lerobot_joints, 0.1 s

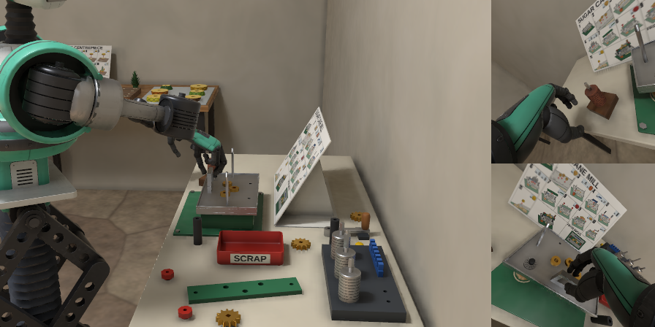R joints 75 -4 -93 69 38 -93 109, 515 87 142, 2 1 -100, 84 -54 2, 19, tips 15 30 124, 23 64 125, 6 64 125, -10 41 65, -21 39 59. L joints 57 71 -80 96 22 -26 67, 563 358 125, 29 -1 -96, -96 0 -29, 43, tips 15 -17 125, 24 -76 125, 7 -76 125, -10 -40 66, -21 -39 60. Torso joints 338. Base. Camera -199 -1276 692, 50 81 -33, 85 -52 0
{"right_j1.pos": 74.6, "right_j2.pos": -3.7, "right_j3.pos": -93.3, "right_j4.pos": 68.6, "right_j5.pos": 37.7, "right_j6.pos": -92.7, "right_j7.pos": 109.2, "right_grip.pos": 20, "right_thumb_x.pos": 14.6, "right_thumb_y.pos": 29.9, "right_thumb_z.pos": 124.2, "right_index_x.pos": 23.4, "right_index_y.pos": 63.7, "right_index_z.pos": 125.2, "right_middle_x.pos": 6.0, "right_middle_y.pos": 64.4, "right_middle_z.pos": 125.4, "right_ring_x.pos": -10.1, "right_ring_y.pos": 40.9, "right_ring_z.pos": 65.1, "right_little_x.pos": -21.4, "right_little_y.pos": 39.3, "right_little_z.pos": 59.3, "left_j1.pos": 57.0, "left_j2.pos": 70.9, "left_j3.pos": -80.4, "left_j4.pos": 96.1, "left_j5.pos": 22.0, "left_j6.pos": -26.4, "left_j7.pos": 67.4, "left_grip.pos": 45, "left_thumb_x.pos": 14.8, "left_thumb_y.pos": -17.5, "left_thumb_z.pos": 124.7, "left_index_x.pos": 24.1, "left_index_y.pos": -75.8, "left_index_z.pos": 125.5, "left_middle_x.pos": 6.6, "left_middle_y.pos": -76.1, "left_middle_z.pos": 125.2, "left_ring_x.pos": -9.8, "left_ring_y.pos": -40.2, "left_ring_z.pos": 66.4, "left_little_x.pos": -21.3, "left_little_y.pos": -38.6, "left_little_z.pos": 59.6, "t1.pos": 337.8, "forward.pos": 0.0, "left.pos": 0.0, "turn_left.pos": 0.0}

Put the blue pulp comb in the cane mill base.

{"right_j1.pos": 75.8, "right_j2.pos": -3.0, "right_j3.pos": -92.1, "right_j4.pos": 70.5, "right_j5.pos": 38.4, "right_j6.pos": -94.6, "right_j7.pos": 108.7, "right_grip.pos": 20, "right_thumb_x.pos": 14.7, "right_thumb_y.pos": 30.1, "right_thumb_z.pos": 124.2, "right_index_x.pos": 23.5, "right_index_y.pos": 62.9, "right_index_z.pos": 125.2, "right_middle_x.pos": 6.0, "right_middle_y.pos": 63.8, "right_middle_z.pos": 125.4, "right_ring_x.pos": -10.1, "right_ring_y.pos": 39.9, "right_ring_z.pos": 66.1, "right_little_x.pos": -20.9, "right_little_y.pos": 39.6, "right_little_z.pos": 59.5, "left_j1.pos": 57.0, "left_j2.pos": 70.9, "left_j3.pos": -80.4, "left_j4.pos": 96.2, "left_j5.pos": 22.0, "left_j6.pos": -26.4, "left_j7.pos": 67.4, "left_grip.pos": 45, "left_thumb_x.pos": 14.9, "left_thumb_y.pos": -17.2, "left_thumb_z.pos": 124.7, "left_index_x.pos": 24.0, "left_index_y.pos": -75.9, "left_index_z.pos": 125.5, "left_middle_x.pos": 6.5, "left_middle_y.pos": -76.1, "left_middle_z.pos": 125.1, "left_ring_x.pos": -9.9, "left_ring_y.pos": -40.3, "left_ring_z.pos": 66.7, "left_little_x.pos": -21.1, "left_little_y.pos": -38.5, "left_little_z.pos": 59.6, "t1.pos": 337.8, "forward.pos": 0.1, "left.pos": 0.1, "turn_left.pos": 0.0}
